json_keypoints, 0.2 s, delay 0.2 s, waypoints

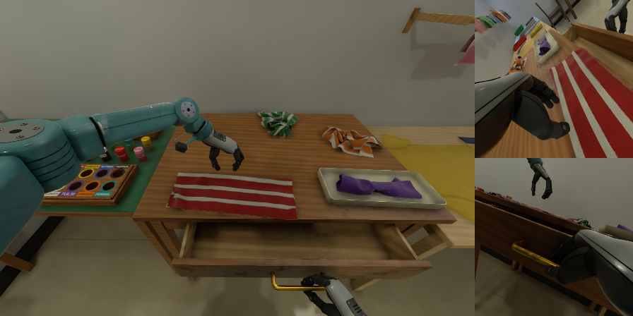R 287 -188 729, 35 51 -79, 90 6 43, 0, tips 16 47 122, 19 60 125, 5 48 125. L 589 37 896, 0 -2 -100, -7 100 -1, 40, tips 15 -19 124, 21 -74 126, 4 -75 125. Base. Head 0 42. Camera 177 0 1309, 74 0 -67, 0 -100 0
{"right": {"points": [245.6, -249.3, 824.0, 278.2, -189.0, 725.0, 296.2, -187.8, 733.7], "thumb": [16.4, 46.7, 122.2], "index": [19.3, 60.3, 124.5], "middle": [5.3, 47.6, 124.6]}, "left": {"points": [589.3, 38.5, 1016.5, 587.0, 66.7, 896.0, 591.0, 6.7, 896.9], "thumb": [15.3, -19.1, 124.2], "index": [21.4, -73.9, 125.6], "middle": [4.4, -74.7, 124.9]}, "base": [0.0, 0.0, 0.000], "head": [0.001, 0.734]}

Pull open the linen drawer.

{"right": {"points": [198.7, -249.6, 827.8, 231.7, -189.0, 729.1, 249.6, -187.8, 737.8], "thumb": [17.1, 67.8, 111.2], "index": [19.6, 43.6, 118.0], "middle": [5.1, 40.3, 120.8]}, "left": {"points": [588.7, 38.6, 1016.7, 586.5, 66.6, 896.3, 590.6, 7.0, 897.2], "thumb": [15.4, -19.0, 124.2], "index": [21.3, -73.9, 125.6], "middle": [4.4, -74.7, 124.8]}, "base": [0.4, 0.0, 0.000], "head": [0.001, 0.743]}
